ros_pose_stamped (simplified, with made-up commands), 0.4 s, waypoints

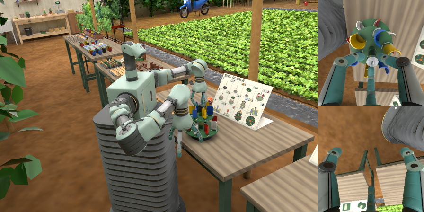R 368 -291 277, 1 0 -100, -1 100 0, 142, tips 0 -82 147, 71 41 147, -71 41 147. L 350 236 228, 0 0 -100, 22 98 0, 34, tips 0 25 147, 22 -13 147, -22 -13 146. Base. Camera 630 -1276 942, -31 85 -42, 95 30 -9
right_pose: {position: {x: 0.3683, y: -0.2908, z: 0.2773}, orientation: {x: -0.004, y: 1.000, z: -0.001, w: 0.004}}
right_gripper: {position: 0.1421}
right_thumb: {thumb_x: 0.0000, thumb_y: -0.0818, thumb_z: 0.1467}
right_index: {index_x: 0.0707, index_y: 0.0408, index_z: 0.1467}
right_middle: {middle_x: -0.0707, middle_y: 0.0408, middle_z: 0.1467}
left_pose: {position: {x: 0.3505, y: 0.2362, z: 0.2276}, orientation: {x: -0.108, y: -0.994, z: -0.001, w: 0.001}}
left_gripper: {position: 0.0343}
left_thumb: {thumb_x: 0.0000, thumb_y: 0.0251, thumb_z: 0.1465}
left_index: {index_x: 0.0216, index_y: -0.0128, index_z: 0.1467}
left_middle: {middle_x: -0.0219, middle_y: -0.0126, middle_z: 0.1464}
base: {forward: 0.0000, left: 0.0000, turn_left: 0.000}

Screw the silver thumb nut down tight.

right_pose: {position: {x: 0.3682, y: -0.2908, z: 0.2773}, orientation: {x: -0.004, y: 1.000, z: -0.001, w: 0.004}}
left_pose: {position: {x: 0.3533, y: 0.2375, z: 0.2275}, orientation: {x: 0.372, y: -0.928, z: 0.000, w: 0.002}}
left_gripper: {position: 0.0328}
left_thumb: {thumb_x: 0.0000, thumb_y: 0.0225, thumb_z: 0.1465}
left_index: {index_x: 0.0196, index_y: -0.0114, index_z: 0.1467}
left_middle: {middle_x: -0.0200, middle_y: -0.0116, middle_z: 0.1464}
